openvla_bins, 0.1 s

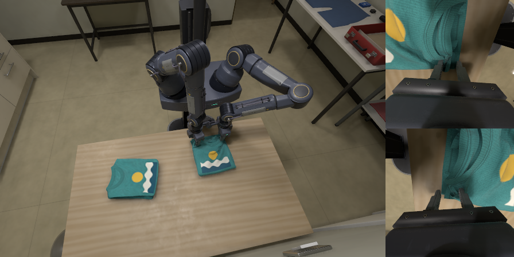R 14 65 1064, -1 53 85, 44 76 -47, 45. L 161 41 1082, -1 53 85, -18 -84 52, 33. Base. Camera 969, 1 -53 -85

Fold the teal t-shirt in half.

127 124 130 128 130 132 103 127 124 130 128 128 128 103 128 128 128
